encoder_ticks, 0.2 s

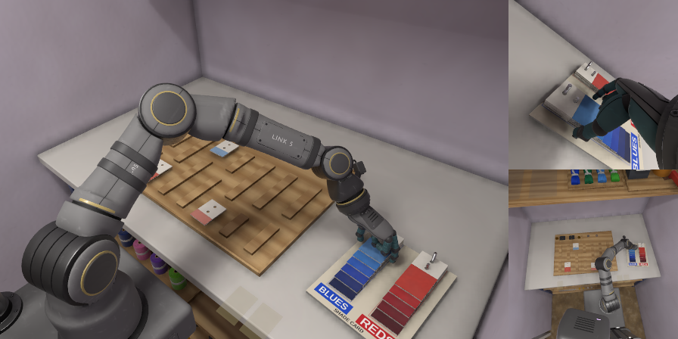R joints -14 56 -53 87 11 36 76, 513 -284 35, 14 -2 -99, -14 -99 0, 44, tips 13 1 104, 12 77 105, 6 37 60. Torso joints 514. Base. Camera -24 -442 651, 58 53 -62, 65 -76 -4
1884,2688,1442,3038,2169,2463,2918,44,13,1,104,12,77,105,6,37,60,514,0,0,2048

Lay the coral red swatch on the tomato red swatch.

1839,2643,1414,3068,2152,2487,2919,44,13,1,104,12,77,105,6,37,62,514,0,0,2048
